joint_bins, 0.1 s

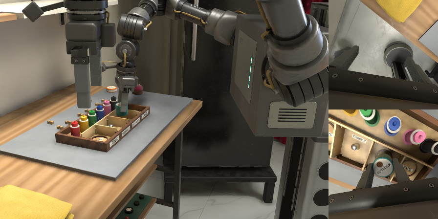R joints 111 32 -116 114 -66 3 -26, 511 -223 86, 12 3 -99, 28 -96 1, 44. L joints -29 147 36 88 -82 47 124, 499 406 352, 0 0 -100, 0 -100 0, 110. Torso joints 634. Camera 381 1012 549, -2 -93 -36, -100 1 2

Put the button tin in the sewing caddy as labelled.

124 128 127 127 130 124 127 79 128 128 128 128 128 128 128 255 128
